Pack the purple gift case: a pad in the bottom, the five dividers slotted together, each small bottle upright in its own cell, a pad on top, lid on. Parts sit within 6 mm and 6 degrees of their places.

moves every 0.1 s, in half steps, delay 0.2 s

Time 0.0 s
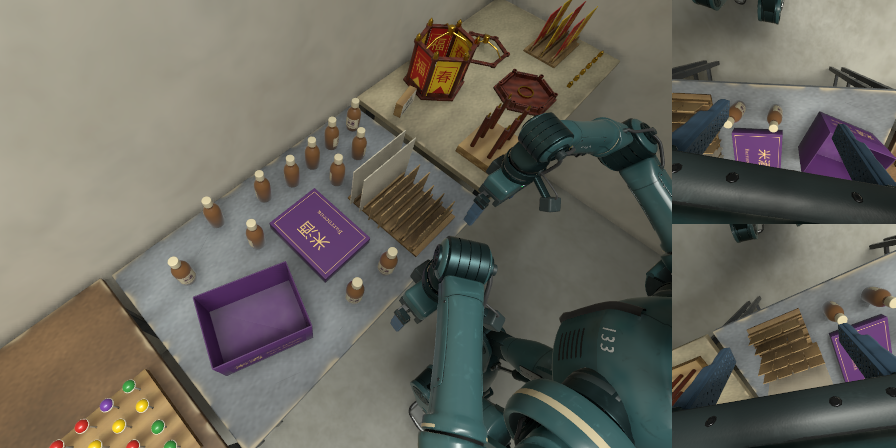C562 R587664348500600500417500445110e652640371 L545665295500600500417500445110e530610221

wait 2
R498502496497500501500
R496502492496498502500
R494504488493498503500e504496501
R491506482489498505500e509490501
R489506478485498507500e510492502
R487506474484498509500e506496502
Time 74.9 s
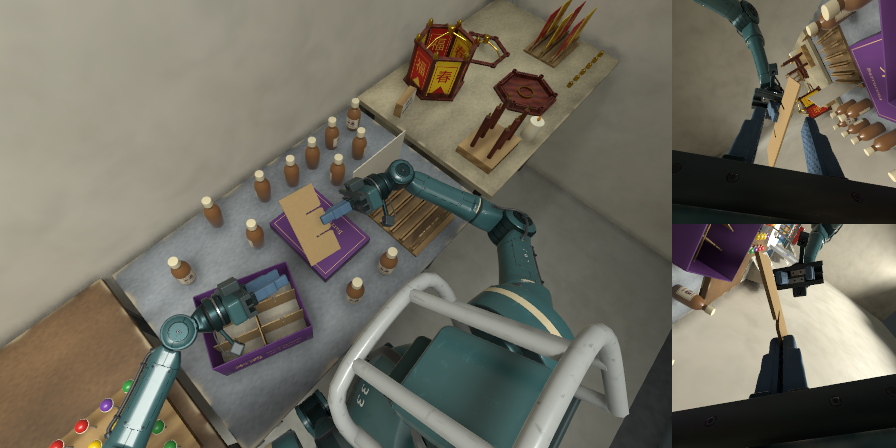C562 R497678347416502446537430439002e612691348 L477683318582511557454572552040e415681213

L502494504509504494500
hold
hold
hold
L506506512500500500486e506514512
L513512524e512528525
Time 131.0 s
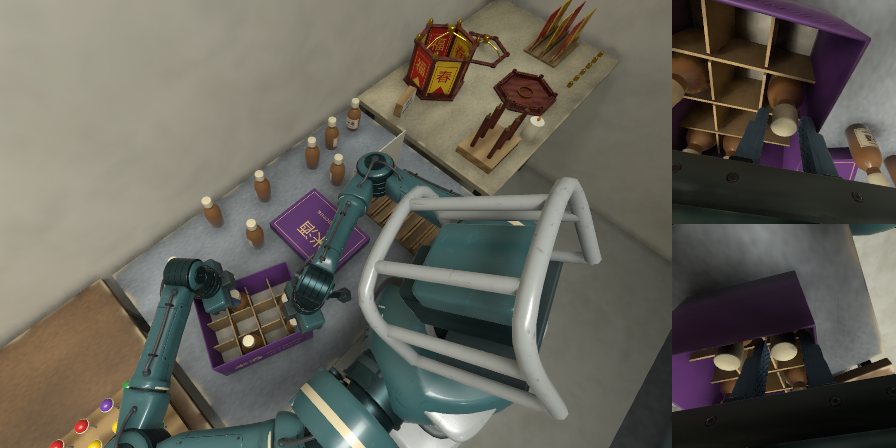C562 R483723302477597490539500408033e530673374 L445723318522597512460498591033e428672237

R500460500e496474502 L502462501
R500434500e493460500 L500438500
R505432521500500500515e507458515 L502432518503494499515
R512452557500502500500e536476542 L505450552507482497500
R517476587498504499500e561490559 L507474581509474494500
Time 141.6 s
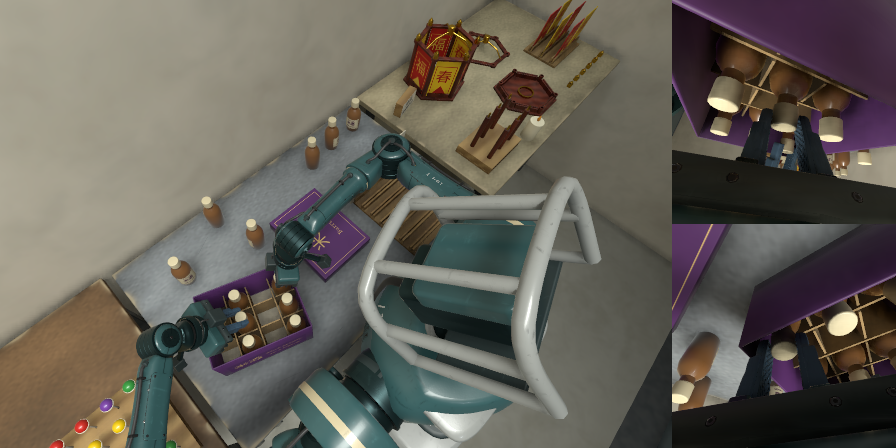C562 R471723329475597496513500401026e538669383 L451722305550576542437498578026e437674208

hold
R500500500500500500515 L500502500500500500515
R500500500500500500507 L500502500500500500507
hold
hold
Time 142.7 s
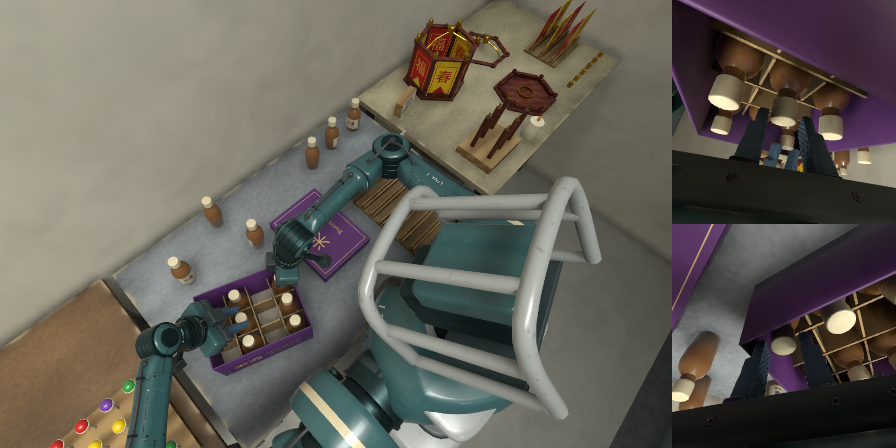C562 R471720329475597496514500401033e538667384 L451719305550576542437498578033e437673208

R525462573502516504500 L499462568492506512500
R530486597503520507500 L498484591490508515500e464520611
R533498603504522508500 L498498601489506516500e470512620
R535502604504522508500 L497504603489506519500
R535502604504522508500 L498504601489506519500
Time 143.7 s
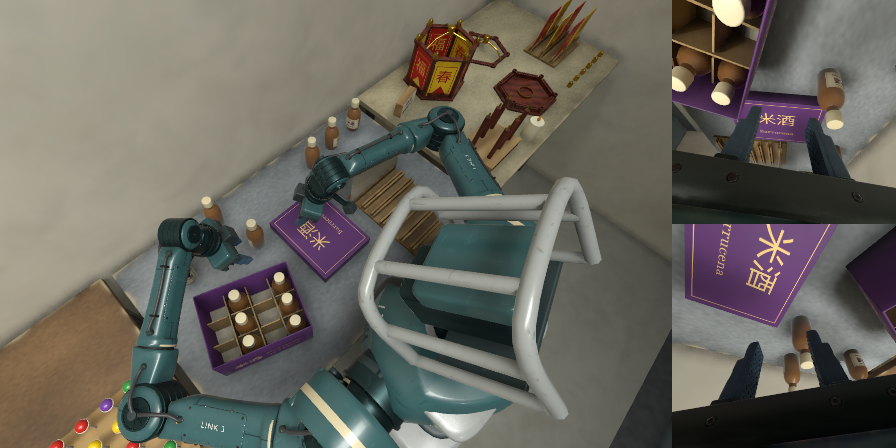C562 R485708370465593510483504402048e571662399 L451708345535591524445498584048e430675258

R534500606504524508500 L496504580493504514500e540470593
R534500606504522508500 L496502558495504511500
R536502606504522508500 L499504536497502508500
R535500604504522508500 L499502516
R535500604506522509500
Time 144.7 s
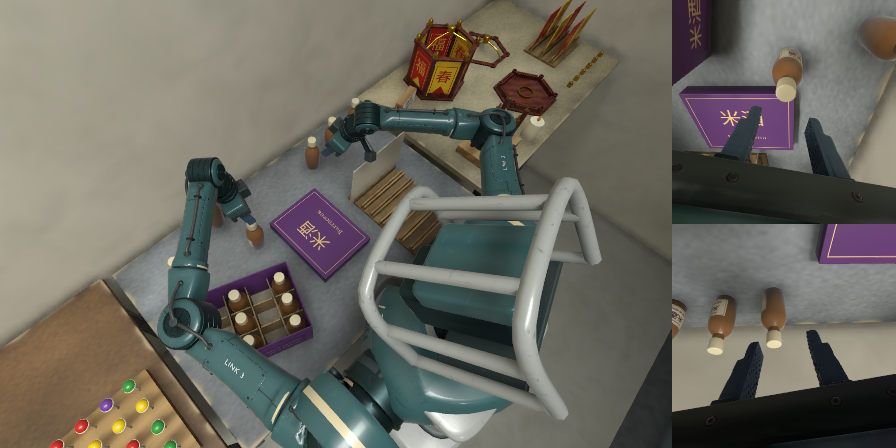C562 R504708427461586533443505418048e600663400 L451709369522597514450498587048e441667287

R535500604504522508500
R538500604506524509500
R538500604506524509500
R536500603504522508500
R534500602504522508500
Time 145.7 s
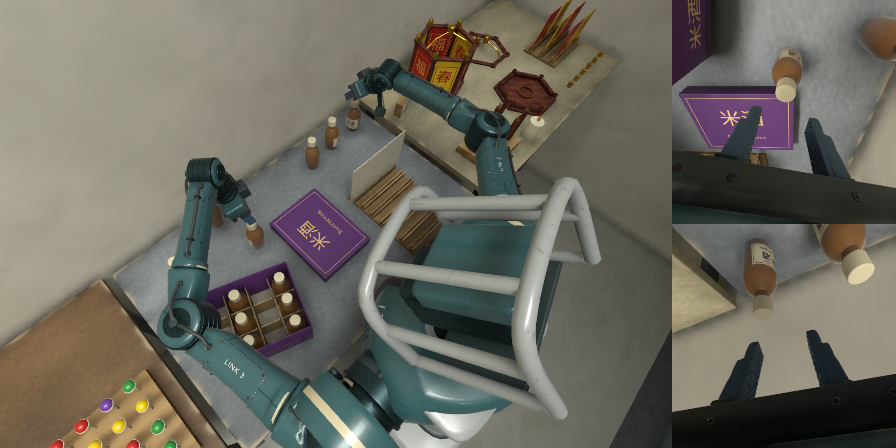C562 R524708482466577554415499448048e597666400 L450709369522597514450498587048e441667287

hold
R498500499
hold
hold
hold
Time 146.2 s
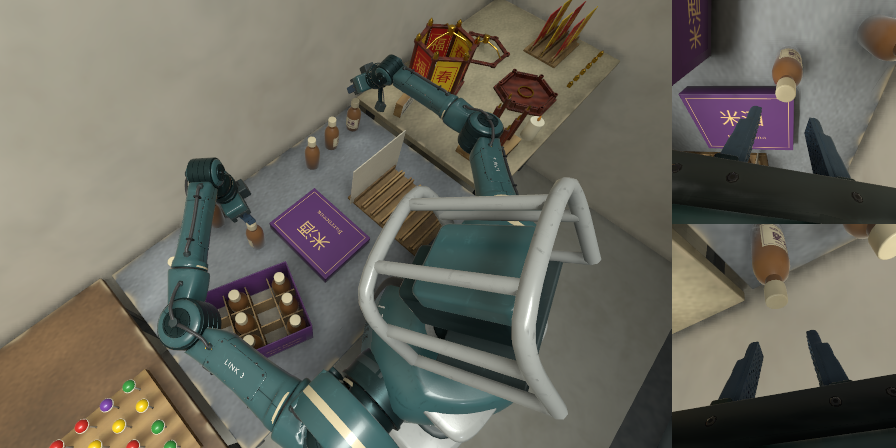C562 R526709487467576556413498451048e594666400 L450709369522597514450498587048e441667287

R500514500500500500496e500498500 L500514500500500500496
R501532498 L500532500
R501552498 L500554500
R501566498 L500564500
R500558500 L501558498
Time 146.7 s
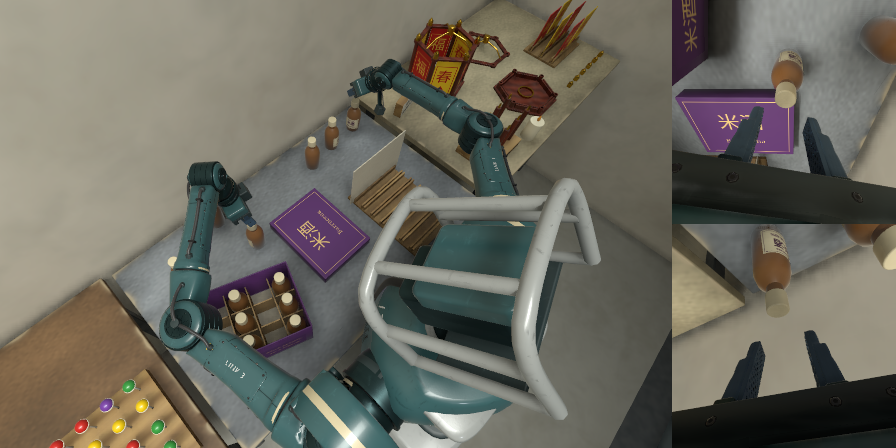C562 R526713487467576556413498451044e594666400 L450713369522597514450498587044e441669287

R500540500 L500540500
R500518500 L500520500
hold
hold
hold
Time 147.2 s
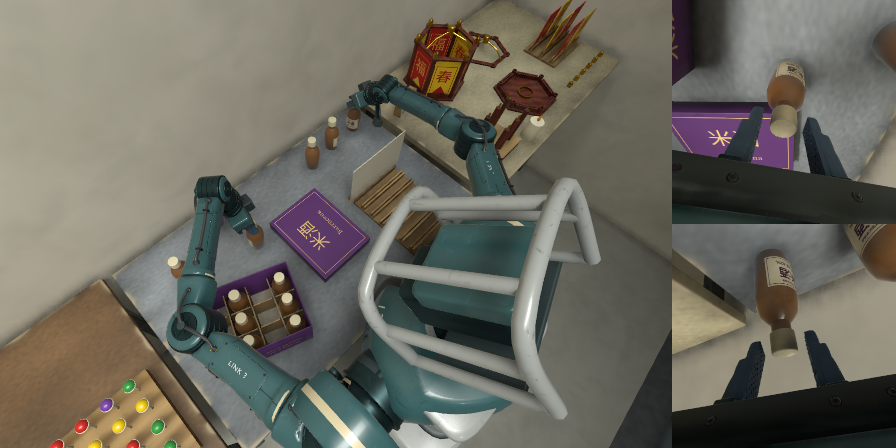C562 R526724487467576556413498451044e592672400 L450725369522597514450498587044e442675287

R500500500500500500460 L500498500500502500460
R500500500500500500460 L500498500500502500460
R500500500500500500462 L500500500500500500460
hold
hold
hold
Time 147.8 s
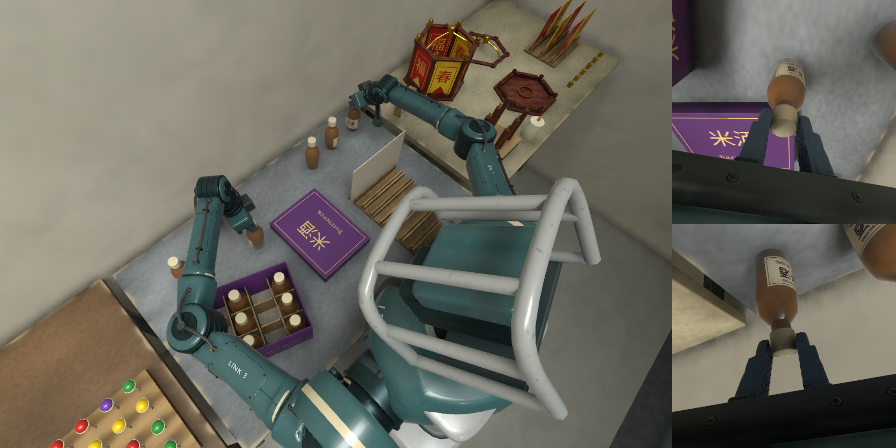C562 R526724487467576556413498451026e592672400 L450724369522597514451498587026e442675287

R500492500 L500494500
R500480500 L500482500
R500454500 L500456500
R498426499 L500428500e493458503
R495408489 L501410488
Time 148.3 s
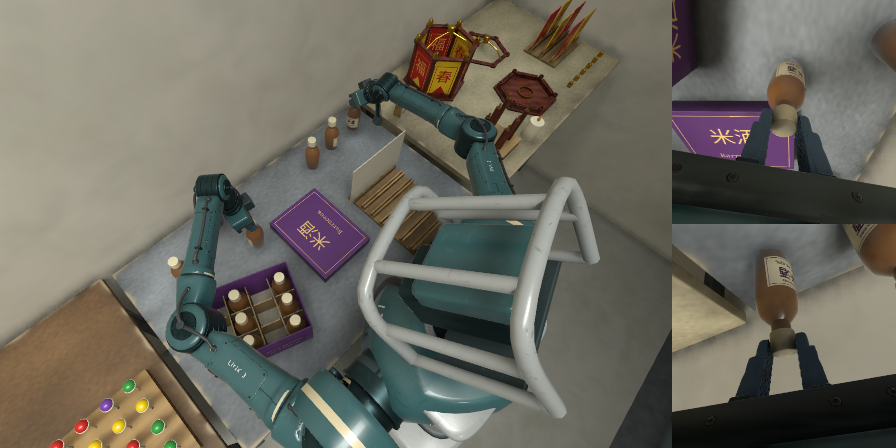C562 R526722487468576556413499451026e593671400 L450722369522597514451499587026e442675287

R490402469499496502500 L499404470
R483410447499492502500e536464498 L496412446500502500500
R472422427502488501500e537470496 L494424425
R468436412502484501500e534478497 L492436409500504500500
R467444407500484500500e531484494 L493442405
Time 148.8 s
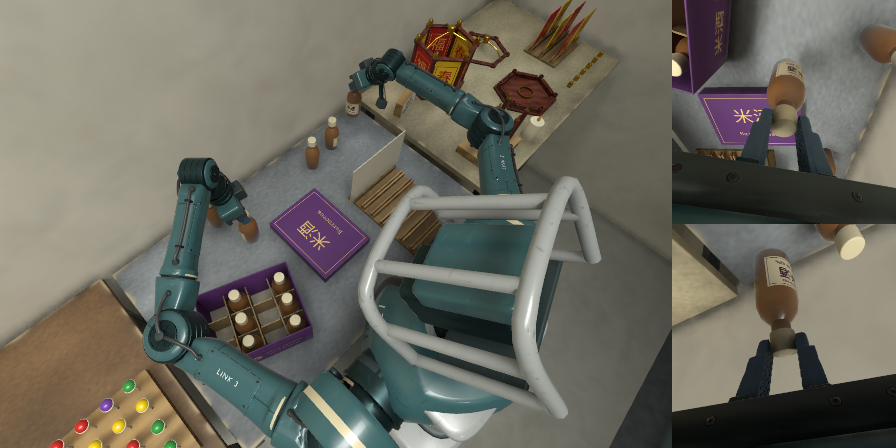C562 R522696477464576554415498447026e600661400 L450697359521597514452498587026e435663278

R465454403500484500500e523488494 L493442405499504497500
R463464399500484500500e518488495 L493444405498504499500
R462476393499484502500e515490496 L492452399498504499500
R463486392499484502500 L492466395500504500500e487482403
R461496391500482500500 L492480392500504500500e491484397
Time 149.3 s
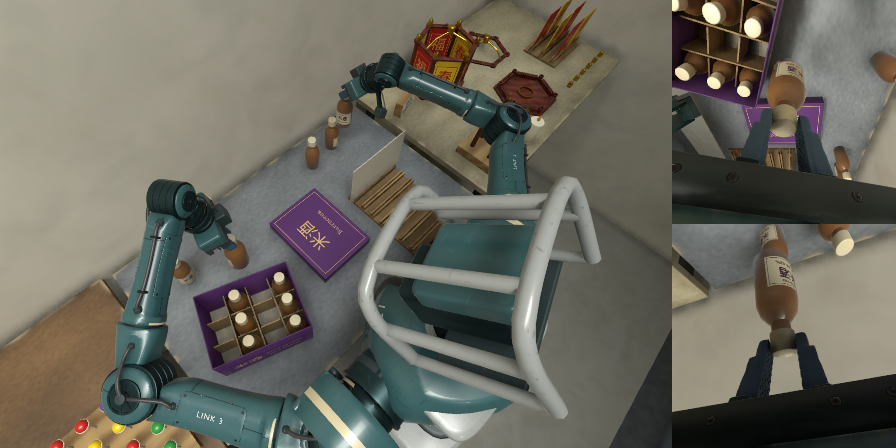C562 R514686453458576549423499436026e605658399 L448684335522597513455498589026e429660261

R460498389500482500500 L491494389498504499500e500492395
R460502389500482500500 L491506389498504499500e507502391
R461502391498484499500 L491516389499504497500e516510389
R463498392497484501500 L492516395501504498500e525508391
R461498391499484502500 L492516402500504500500
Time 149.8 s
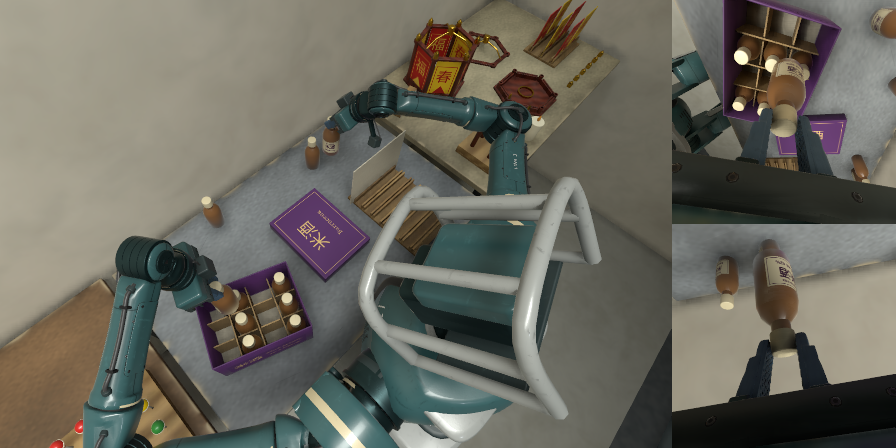C562 R503685424450576542434499425026e605657399 L445682306522597512458498591026e428658234

R463500392500484500500 L494514421498504499500
R463500392500482500500 L496510446
R463500392500482500500 L498504472
R463498392500484500500e439488504
R463498392500484500500
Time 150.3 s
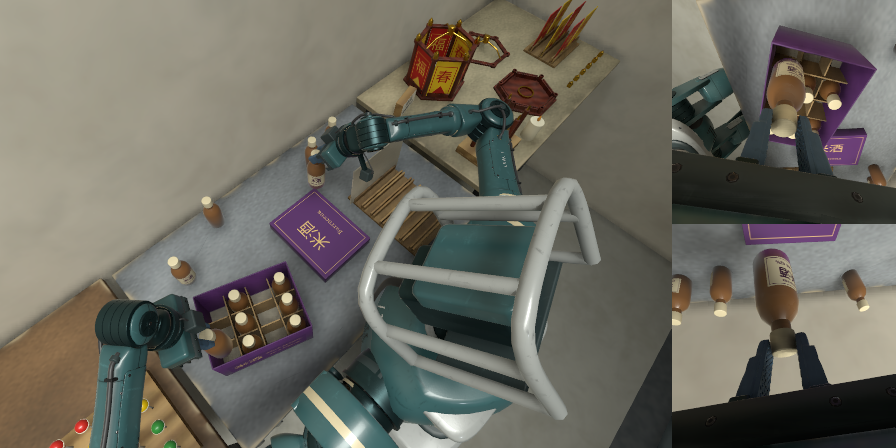C562 R493685395445576534446499416026e595656401 L443685286522597512460498592026e435659210

R463498392500484500500
R465500393499484502500
R463498392499482502500
R463500392500482500500
R463498392500484500500e408484471
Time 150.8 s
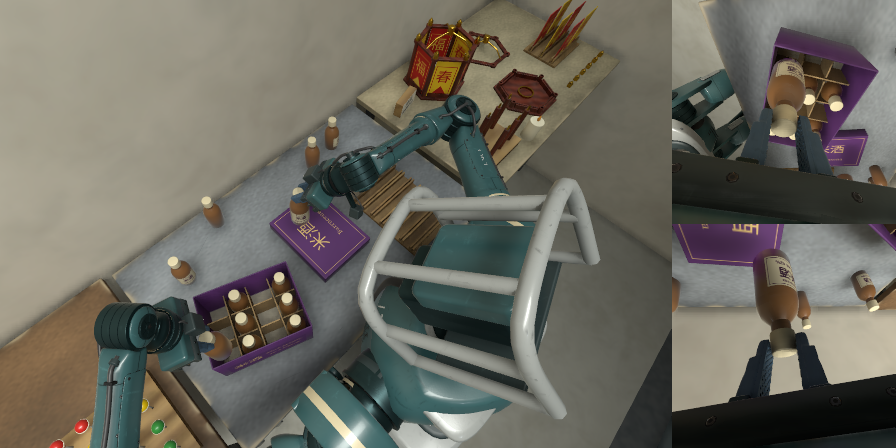C562 R483685365440576525460499409026e575654400 L444685285522597512460498592026e435659209

R464498390500484500500e407484462
R466498391500484500500e412486458
R465498393499484502500e415490451
R465498393499484502500
R467498397500484500500
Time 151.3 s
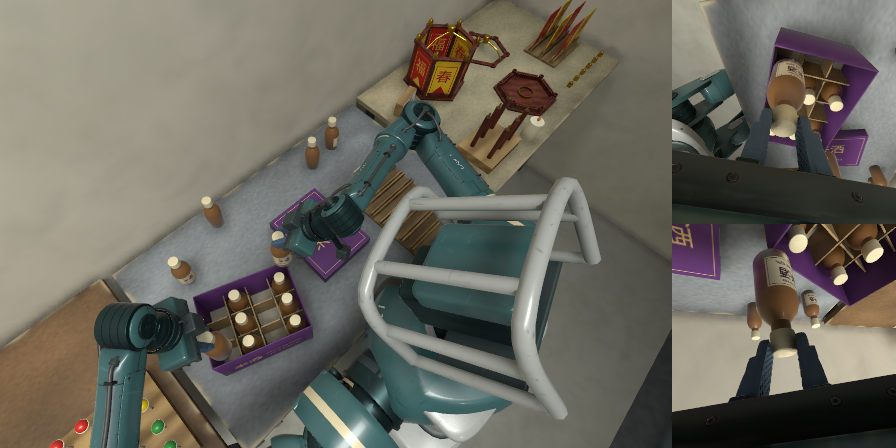C562 R473685336438577516474499403026e550651391 L444686285522597512460498592026e435659209

R470498403500484500500
R476498422499488502500
R483498447499492502500
R491498472
R498498489500498500500
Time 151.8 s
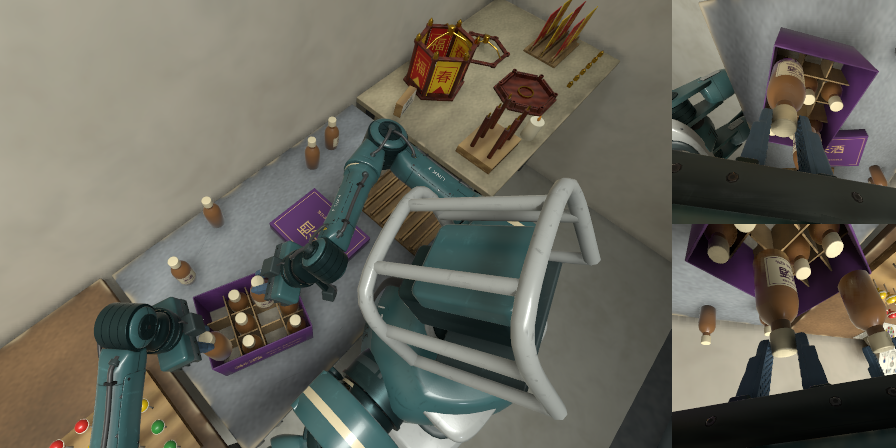C562 R465685311436577508486498401026e531650377 L443686285522597512460498592026e435659209

R501498498502498501500
hold
hold
R502512501 L500512500
R501528503 L501528498
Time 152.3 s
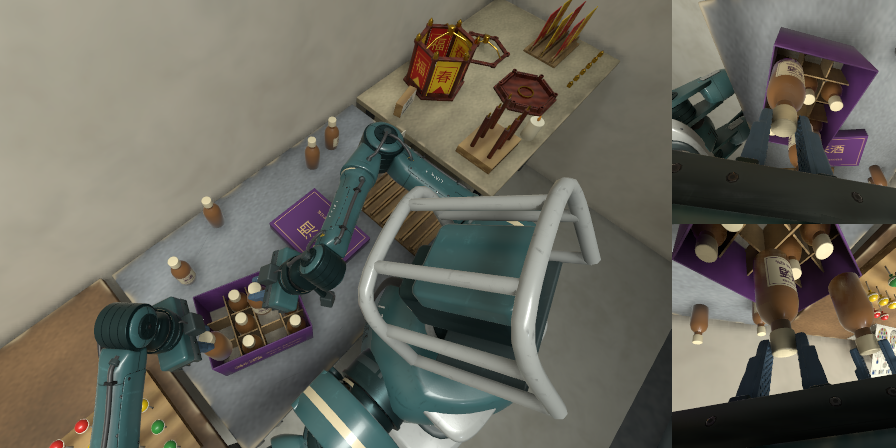C562 R464685309436576507488499401026e529650374 L444686285522597512460498592026e435659209

R501552503e501520503 L501550498
R500568500 L498568499
R501570498 L498572499
R501566498 L500564500
R503570499 L500568500501500503500
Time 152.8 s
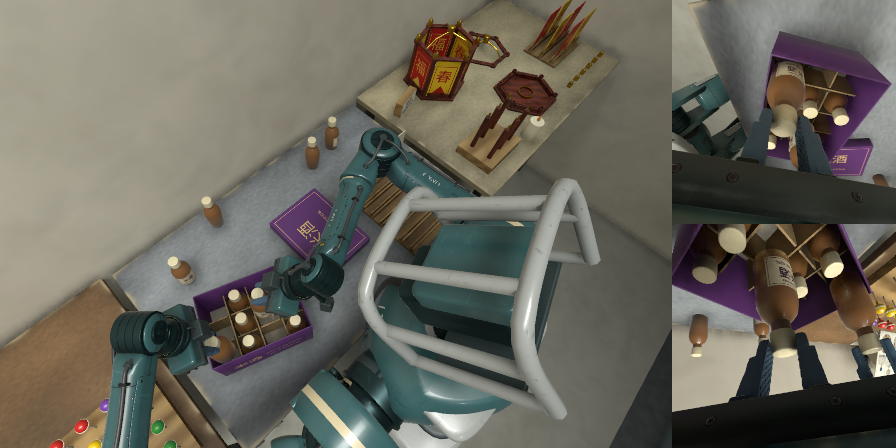C562 R464698309436576507488499401026e529655375 L443698285522597512460498592026e436661206

R502576501 L500574500
R500574500e501538498 L501574498
R500564500e501532496 L501564498
R503546499e501524496 L500546500
R503528499e501516498 L500528500
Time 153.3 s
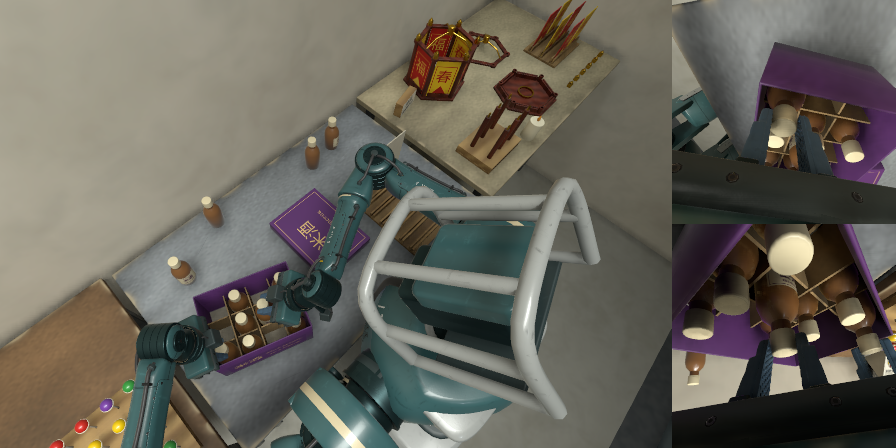C562 R464717309436576507488499401026e528666374 L443718285521597512460498592026e438664204

R502512501e499506497
L501502498
R500498500
hold
hold
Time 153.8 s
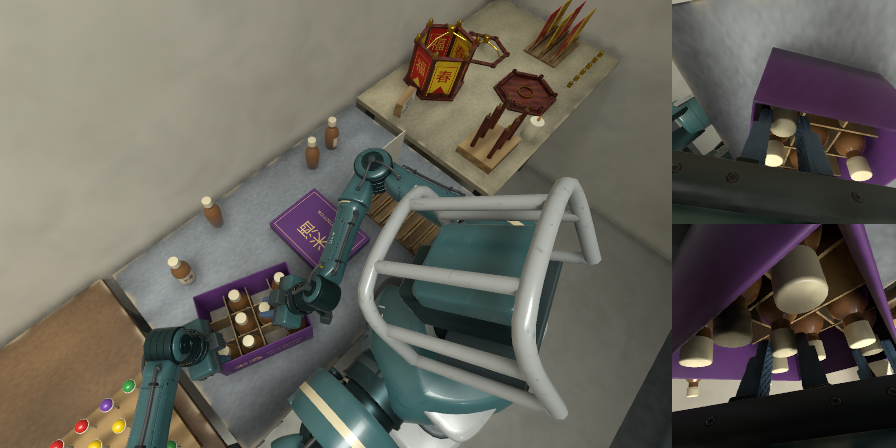C562 R464723310436576507488499401026e529670374 L443723286521597512460497592026e438665204

hold
R500500500500500500514 L502502501498500499514
R500500500500500500507 L502502501498500499507
hold
L499500497
hold
